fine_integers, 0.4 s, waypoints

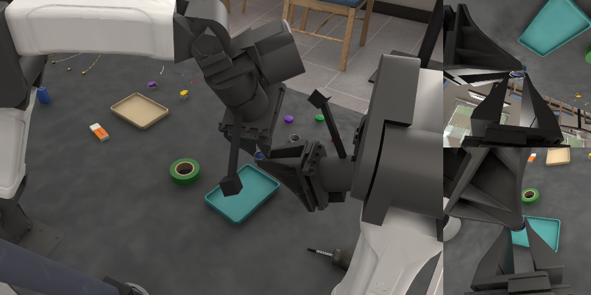R 297 -108 133, -8 91 -40, 100 6 -7, 23. L 295 -99 145, 51 -14 -85, 1 99 -16, 23. Camera -143 -254 580, 66 34 -67, 43 -90 -4
29708,-10802,13330,-14773,-14985,-8907,2294,29504,-9855,14478,-501,25967,-2117,2293

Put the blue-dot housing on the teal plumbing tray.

29709,-10791,13399,-14746,-14957,-8929,4485,29518,-9885,14479,-506,25963,-2120,1822
